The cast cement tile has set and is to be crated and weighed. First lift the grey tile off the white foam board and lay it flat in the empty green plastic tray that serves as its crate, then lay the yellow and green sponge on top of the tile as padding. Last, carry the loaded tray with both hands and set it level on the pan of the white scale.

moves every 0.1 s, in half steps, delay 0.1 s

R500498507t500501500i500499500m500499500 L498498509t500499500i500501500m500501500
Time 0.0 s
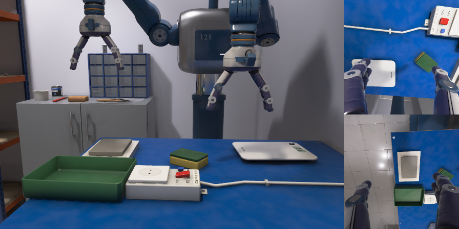C511 R441504472500600499600500496126t500425646i512574647m488574647e438410551 L544529430500600501400500499126t500575645i512426647m488426647e564435505

R499502504502508497500t500512500i500488500m500488500 L494498505499510504500t500488500i500512500m500512500
R502514494503516492500 L502506501495518506500
R508526479506526489500t500511499i500489499m500489499 L511514496493530510500t500489500i500511500m500511500
R517538465508538483500t500507499i500490499m500490499 L513522490489542512500t500493499i500510499m500510499
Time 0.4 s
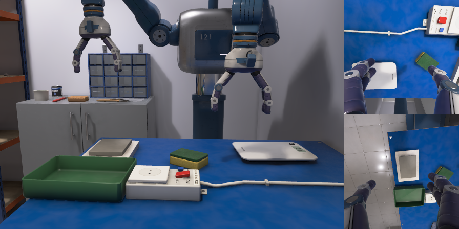C511 R442506470503600501599497488110t500436646i512563647m488563647e439410548 L544529429497600499400497509110t500564646i512437647m488437647e565434505

R520546457508546479500t500506500i500489500m500489500 L508526489486550515500t500494500i500511500m500511500
R519550454510550477500t500506500i500488500m500488500 L500524490487554518500t500494500i500511500m500511500
R518550456510550477500t500506500i500488500m500488500 L488522496487554518500t500494500i500505500m500505500
R520550457510548477500t500507500i500488500m500488500 L480520500485554516500t500493500i500505500m500505500
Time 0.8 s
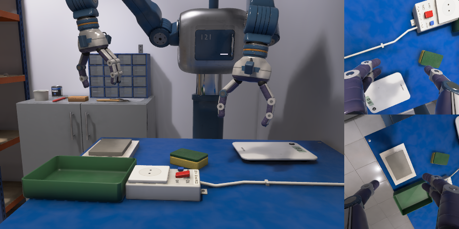C511 R447516459519598505588485456090t500443646i512550647m488550647e443416533 L545535425485599494411489545091t500557646i512449647m488449647e569435503

R521550456508550476500t500508500i500488500m500488500 L476520505485554516500t500492500
R521548456508550476500t500509500i500488500m500488500 L473518509485554516500t500499500i500505500m500505500
R520548457508550476500t500509500i500488500m500488500 L470518513485554516500t500487500i500514499m500514499
R521550458508550476500t500509500i500488500m500488500 L470516517485554516500t500498500i500501500m500501500
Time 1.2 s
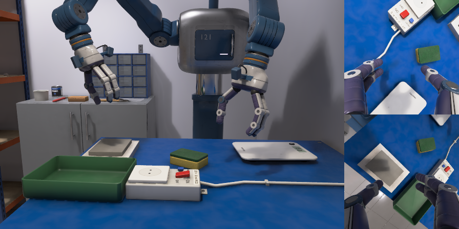C511 R452527448537593502563477426067t500453646i512536647m488536647e446427520 L539540425471595492437487577081t500551646i512453647m488453647e571437501

R521552458510552477500t500509500i500489500m500489500 L469516521487554518500t500491500i500505500m500505500
R523550457510552477500t500511500i500495500m500495500 L469516524487554518500t500503499i500494500m500494500
R523548457508550476500t500512500i500496500m500496500 L471514525487554518500
R521548458508550476500t500512500 L473514532487554518500t500504500
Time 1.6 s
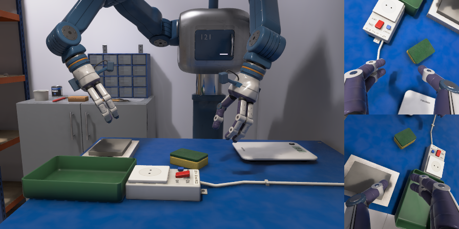C511 R458540436553585492523476406043t500466646i512526647m488526647e448443509 L532545429456590498478491597074t500546645i512456646m488456646e572442498

R523548460508550476500t500504499i500495499m500495499 L475514536487556518500t500502500
R522546461508548479500t500513496i500488497m500488497 L477514537487554518500
R520540467506542482500t500505499i500497499m500497499 L481514538487554518500
R514528478504532485500t500512497i500494498m500494498 L484514541485552516500
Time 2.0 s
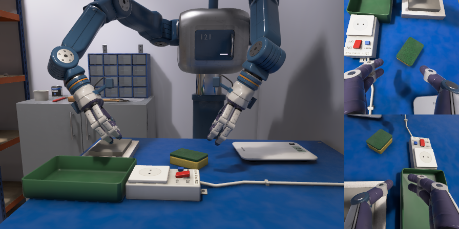C511 R463549427560578480490482402025t500476644i512518645m488518645e450452505 L528548434448585507514500599077t500548645i512454646m488454646e572446497

R507512490502520491500t500497502i500507502m500507502 L488510536486544515500
L489508532492534511500
Ri500506502m500506502 L494502521497520508500
R500496507 L498498513
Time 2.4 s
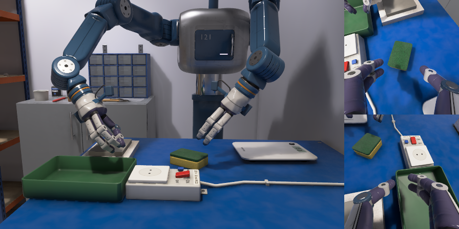C511 R464552424561575474478484404029t500476645i512522646m488522646e451457503 L525551440444581517541510591077t500548645i512454646m488454646e573449495

hold
hold
hold
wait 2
R498494509 L498494509
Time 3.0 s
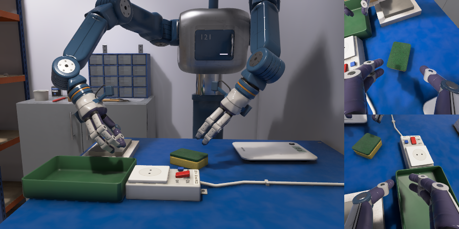C511 R464552424561575474478484404031t500475645i512523647m488523647e451457503 L525551440444581517542510590077t500548645i512454646m488454646e573450495

hold
hold
L498498509i500499500m500499500
L492510507499502502500t500503500i500497500m500497500
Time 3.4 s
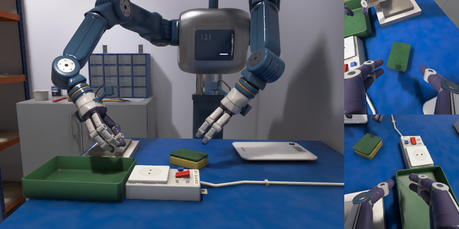C511 R464552424561575474478484404031t500475645i512523647m488523647e451457504 L525550440444581517542510590078t500548645i512454646m488454646e573450495

R500500507 L485526504
R500512507 L475540503500504500500
R500528507 L471548505t500501500
R500540507 L470548510
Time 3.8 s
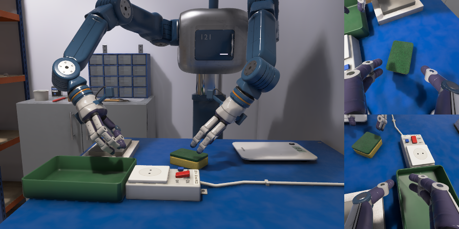C511 R464554424561575474478484404031t500475645i512523647m488523647e451458503 L521558440444581519544510589083t500551645i512451646m488451646e572457494

R498546509 L470544517
R499542512 L476532519
R500532513 L484520518
R502518511 L491506516
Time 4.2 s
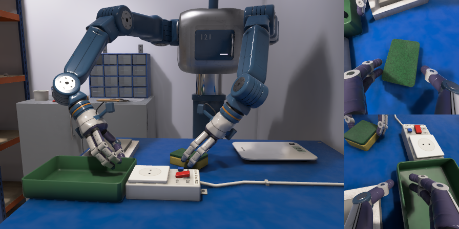C511 R464564425561575474478484404031t500475645i512523647m488523647e452466502 L516567441445581519544510589083t500551645i512451646m488451646e570467494

hold
hold
Rt500505500i500495500m500495500 Lt500493500i500507500m500507500
R498494509500500500500 Lt500487500i500513500m500513500
Rt500505500i500495500m500495500 L499496512500502503500
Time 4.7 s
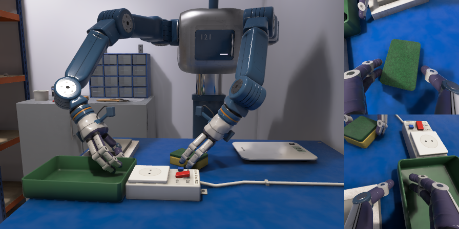C511 R464566425561575474478484404030t500476645i512523647m488523647e453469502 L515568441445581519544510589082t500550645i512452646m488452646e569469494

Rt500505500i500494500m500495500 Li500511500m500511500
Rt500505500i500495500m500495500 Li500505500m500505500
Rt500505500i500494500m500495500 L502494514t500496500i500504500m500505500
Rt500505500i500494500m500494500 Lt500495500
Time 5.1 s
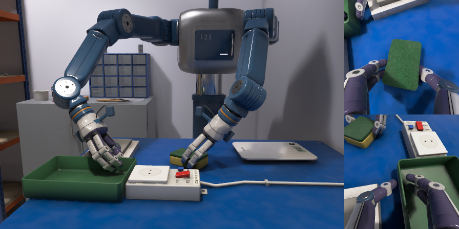C511 R464566425561575474479484404017t500482645i512516647m488517647e452469502 L515568441444581519545510589060t500540646i512464646m488463647e569470494

Rt500505500i500494500m500494500 L502496514500500500500
Rt500505500i500494500m500494500 L501496516t500495500
Rt500505500i500494500m500494500 Lt500493499i500505499m500505499
Rt500505500i500494500m500494500 Lt500481495i500515497m500515497
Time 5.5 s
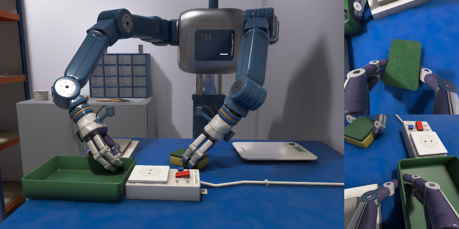C511 R464565425561575474479484404005t500488645i512510647m488510647e452469502 L515568441444581519545510589057t500538646i512465647m488464647e569469494

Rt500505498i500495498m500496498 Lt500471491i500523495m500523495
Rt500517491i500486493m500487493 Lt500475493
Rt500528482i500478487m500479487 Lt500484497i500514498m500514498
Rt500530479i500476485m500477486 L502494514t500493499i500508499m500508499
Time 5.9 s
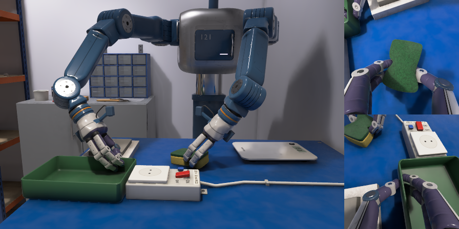C511 R464566425561575474479484404000t500490646i512507647m488507647e452469502 L515568441444581519545510589030t500523642i512476645m488476645e569469494

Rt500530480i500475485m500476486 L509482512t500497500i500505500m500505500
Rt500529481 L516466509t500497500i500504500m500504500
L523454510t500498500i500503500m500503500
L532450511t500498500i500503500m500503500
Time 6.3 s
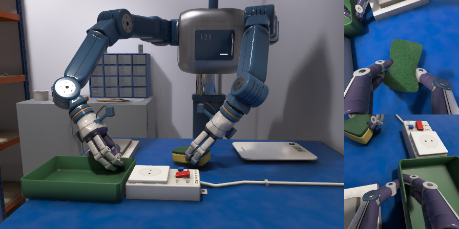C511 R464566425561575474479484404000t500492644i512506646m488506646e452469502 L517565440444581519544510589033t500526644i512476646m488476646e570466494

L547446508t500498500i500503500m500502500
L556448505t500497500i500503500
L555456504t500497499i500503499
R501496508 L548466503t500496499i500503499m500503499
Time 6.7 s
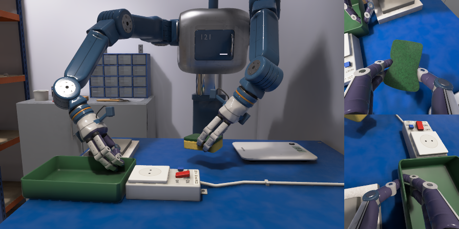C511 R464566425561575474479484404000t500492644i512506646m488506646e452469502 L526555439444581519544510589039t500530646i512474647m488474647e574455494

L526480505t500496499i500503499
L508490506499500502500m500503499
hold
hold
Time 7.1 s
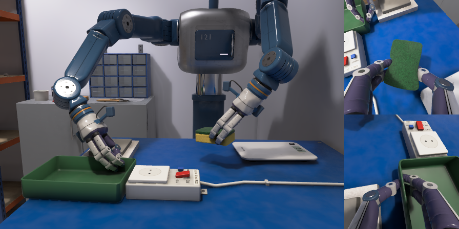C511 R464566425561575474479484404000t500492644i512506646m488506646e453469502 L533551439444581519544510589042t500532646i512473647m488472647e578450494

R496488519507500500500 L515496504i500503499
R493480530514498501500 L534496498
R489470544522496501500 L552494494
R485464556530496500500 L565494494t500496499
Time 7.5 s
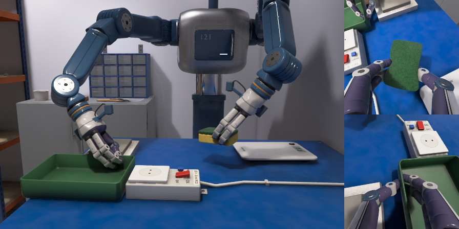C511 R463564426561576478479489403000t500492644i512506646m488506646e452468502 L536551438444581518544510589043t500532646i512472647m488472647e580450493

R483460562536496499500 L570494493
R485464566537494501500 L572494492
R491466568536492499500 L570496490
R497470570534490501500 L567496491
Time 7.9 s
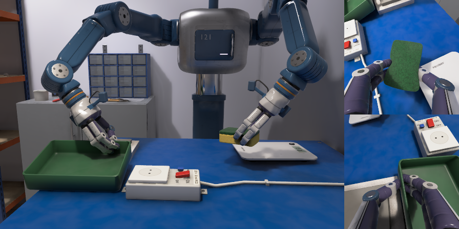C511 R459556436561579497483510402000t500492644i512506646m488506646e450463503 L550550435444580519544511589044t500533646i512472647m488472647e590450491

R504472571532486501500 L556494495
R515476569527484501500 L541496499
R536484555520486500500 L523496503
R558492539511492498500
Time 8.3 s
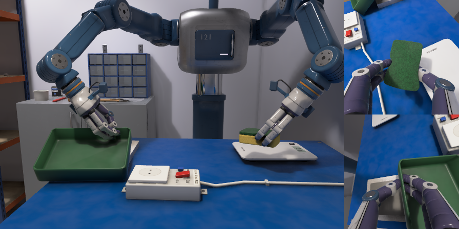C511 R458549446559578518492529404000t500492644i512506646m488507646e450459504 L563550432444580519544510589044t500533646i512472647m488472647e598452490

R573498530506496499500
R575498524503498500500
R574496518502498501500
R574496516499498502500
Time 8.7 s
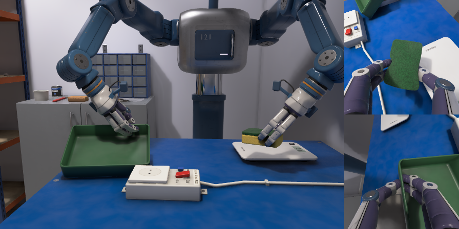C511 R472549452559577525497533406000t500492644i512506646m488507646e456452502 L564550432444581519544510589044t500533646i512472647m488472647e598452490

R572498514500498500500
R572498514500498500500
R573498513497502500500
R577500511496504499500
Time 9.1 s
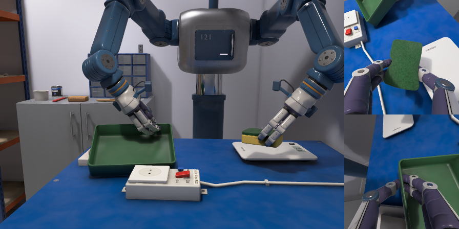C511 R488549454558577526498534406000t500492644i512506646m488507646e465446501 L563550432444581519544510589044t500533646i512472647m488472647e598452490

R580502508496508499500
R581502506494512498500
R571508509490514497500
R559514512484516498500
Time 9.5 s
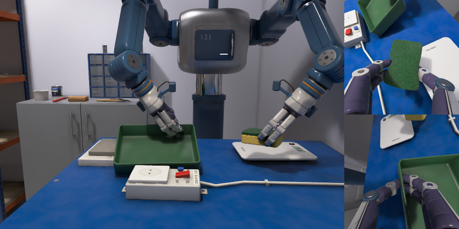C511 R505550455559578521493531405000t500492644i512506646m488507646e475441500 L563550432444581519544510589044t500533646i512472647m488472647e598452490

R549520512478520499500
R539522512477522497500
R535524514476520499500
R533526513474520501500
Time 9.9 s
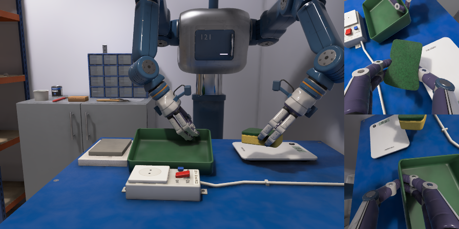C511 R516554456562579502480517404000t500492644i512506646m488507646e482437501 L563550432444581519544510589044t500533646i512472647m488472647e598452490

R536528512473520502500
R536528512473520502500
R534528511473520502500
R531526509475520503500
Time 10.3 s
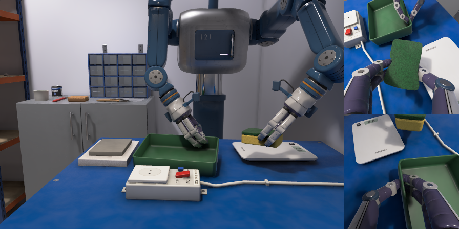C511 R523561457559578478467499406000t500492644i512506646m488506646e491437501 L563550432444581519544510589044t500533646i512472647m488472647e598452490

R527520508480516503500
R518514506486510502500t500522488i500480490m500481491
R511506506t500508496i500493497m500493497
R504500505497502500500t500499500i500501500m500501500
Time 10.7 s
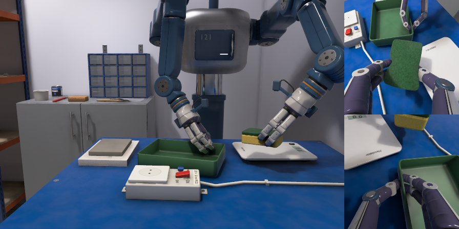C511 R528566457553575461457485411000t500492644i512506646m488507646e502442501 L564550432444581519544510589044t500533646i512472647m488472647e598452490

R502500504t500497500i500503500m500503500
Rt500496500i500505500m500505500
Rt500491500i500510499m500509499
Rt500491501i500508500m500508500
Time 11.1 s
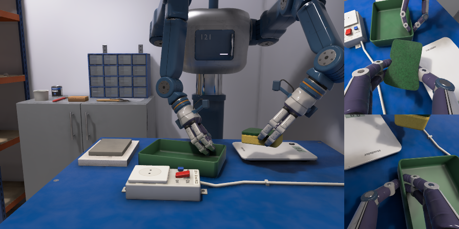C511 R528566457552575460456483412004t500489645i512509647m488510646e504442501 L563550432444581519544510589044t500533646i512472647m488472647e598452490

Rt500495500
R502494507t500495501i500507501m500507501
R496480512t500484500i500517500m500517500
R487462518t500473500i500528500m500528500
